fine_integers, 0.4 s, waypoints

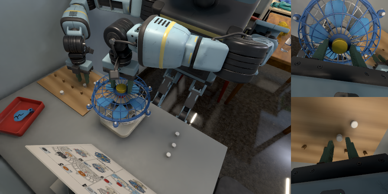R 433 -396 56, 0 -1 -100, -33 94 -1, 32. L 471 -108 218, 0 -1 -100, 25 -97 1, 56. Base. Camera 789 164 644, -59 -31 -75, -55 83 10
43319,-39596,5597,5304,-30963,108,3164,47115,-10798,21766,31082,3988,-46,5632,0,0,0

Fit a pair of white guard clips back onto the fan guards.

43318,-39596,5600,5307,-30963,108,3164,47115,-10853,22849,31055,4191,-43,5630,0,1,0
